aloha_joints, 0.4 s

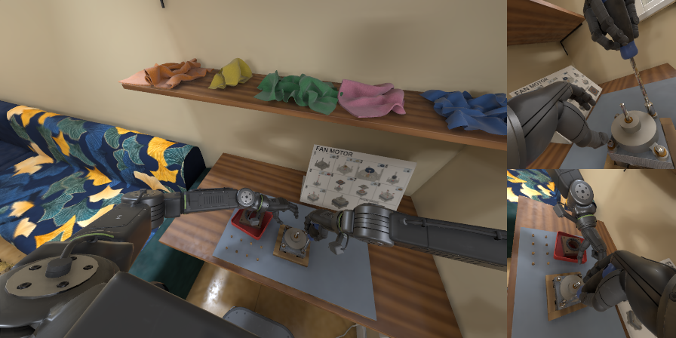R joints 91 47 -115 127 52 -42 52, 401 -70 242, -12 2 -99, 69 72 -7, 17, tips 13 23 104, 20 50 105, 5 56 105, -9 36 47, -18 35 43. L joints 44 38 -78 90 115 -18 -49, 477 6 152, -2 -52 -85, -52 73 -43, 49, tips 13 -8 104, 20 -70 106, 5 -70 105, -8 -34 55, -18 -33 50. Torso joints 840. Base. Camera 130 27 752, 66 23 -71, 33 -94 0
[0.776, 0.672, -1.365, 1.570, 2.014, -0.314, -0.859, 0.61, 0.013, -0.008, 0.104, 0.020, -0.070, 0.106, 0.005, -0.070, 0.105, -0.008, -0.034, 0.055, -0.018, -0.033, 0.050, 1.580, 0.824, -2.012, 2.217, 0.901, -0.733, 0.908, 0.22, 0.013, 0.023, 0.104, 0.020, 0.050, 0.105, 0.005, 0.056, 0.105, -0.009, 0.036, 0.047, -0.018, 0.035, 0.043, 0.840, 0.000, 0.000, 0.000]

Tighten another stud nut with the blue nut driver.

[0.770, 0.670, -1.361, 1.567, 2.016, -0.316, -0.867, 0.61, 0.013, -0.009, 0.105, 0.020, -0.070, 0.106, 0.005, -0.070, 0.105, -0.008, -0.034, 0.055, -0.018, -0.033, 0.050, 1.421, 0.774, -1.878, 2.306, 0.610, -1.153, 1.531, 0.03, 0.014, 0.045, 0.097, 0.019, 0.043, 0.103, 0.005, 0.041, 0.099, -0.008, 0.036, 0.047, -0.018, 0.035, 0.043, 0.842, 0.000, 0.000, 0.000]
